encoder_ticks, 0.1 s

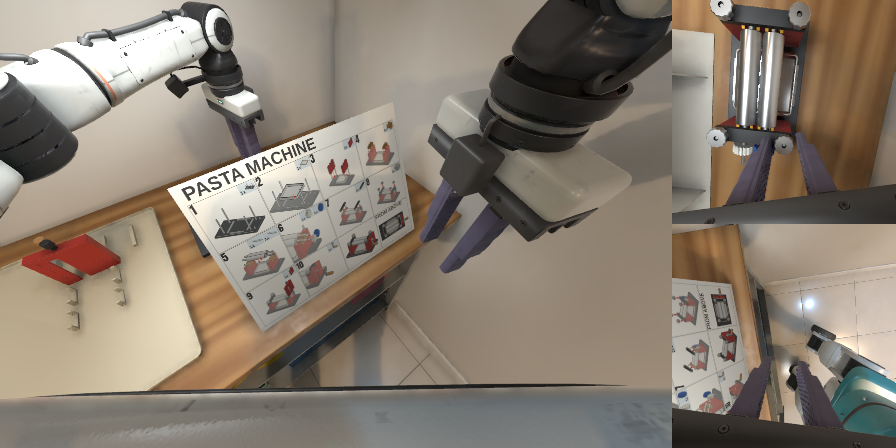R joints 126 42 -98 128 -59 87 155, 301 -139 231, 0 0 -100, -95 -32 0, 37. L joints 94 17 -93 43 93 -92 165, 629 200 120, 0 0 -100, 65 76 0, 35. Torso joints 387. Base. Camera 145 -1 488, 61 -1 -80, -2 -100 0
3483,2530,936,3506,1378,3042,3809,37,3113,2243,995,2541,3109,1005,3930,35,387,0,0,2048

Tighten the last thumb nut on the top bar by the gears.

3483,2530,935,3506,1378,3042,3809,37,3112,2243,996,2541,3109,1005,3930,35,387,0,0,2048
